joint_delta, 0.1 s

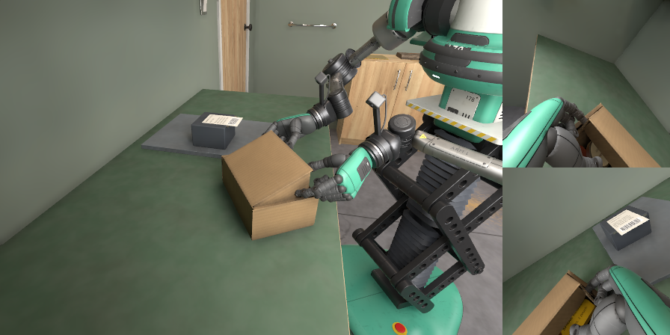R joints 27 44 -60 119 -18 -66 159, 502 -88 97, 67 60 -44, 58 -79 -19, 36, tips 15 11 125, 15 79 125, 6 44 74, -10 40 66, -22 39 59. L joints 30 40 -64 119 -20 -76 160, 495 76 101, 72 -53 -45, -51 -84 17, 37, tips 15 -11 125, 15 -82 125, 6 -43 74, -10 -40 66, -21 -39 60. Torso joints 292. Base. Camera 747 515 425, -26 -82 -51, -96 29 2

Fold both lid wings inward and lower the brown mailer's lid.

R481488518501495504484504t500497500i501502500m500500500r500500500l500500500 L481486518497492505484504t500503500i500496500m500500500r500500500l500500500 B500500500
